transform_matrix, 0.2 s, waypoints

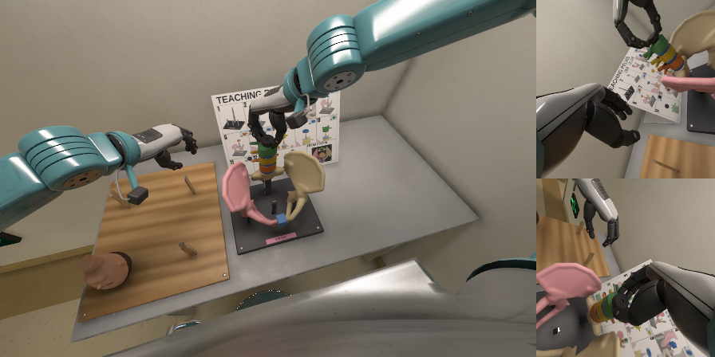R 465 -104 262, -1 0 -100, 80 60 -1, 25, tips 13 27 124, 24 67 125, 7 67 125. L 500 100 220, 31 -11 -95, -66 69 -29, 32, tips 15 -23 125, 23 -70 126, 7 -70 125. Base. Head -15 55. Camera 143 -19 577, 55 -15 -82, -26 -97 0
right matrix: -0.600 0.800 -0.007 0.465 0.800 0.600 -0.004 -0.104 0.001 -0.008 -1.000 0.262; gripper: 0.025; thumb: 0.013 0.027 0.124; index: 0.024 0.067 0.125; middle: 0.007 0.067 0.125
left matrix: -0.684 -0.663 0.305 0.500 -0.716 0.690 -0.106 0.100 -0.141 -0.291 -0.946 0.220; gripper: 0.032; thumb: 0.015 -0.023 0.125; index: 0.023 -0.070 0.126; middle: 0.007 -0.070 0.125
base: 0.000 0.000 0.000
head: -0.260 0.962

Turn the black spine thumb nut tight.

right matrix: 0.160 0.987 -0.001 0.465 0.987 -0.160 -0.001 -0.103 -0.001 -0.001 -1.000 0.262; gripper: 0.010; thumb: 0.018 0.040 0.121; index: 0.023 0.061 0.123; middle: 0.006 0.061 0.123
left matrix: -0.682 -0.664 0.308 0.499 -0.718 0.688 -0.105 0.100 -0.142 -0.293 -0.946 0.220; gripper: 0.031; index: 0.024 -0.070 0.126; middle: 0.007 -0.071 0.125
base: 0.001 0.000 0.000
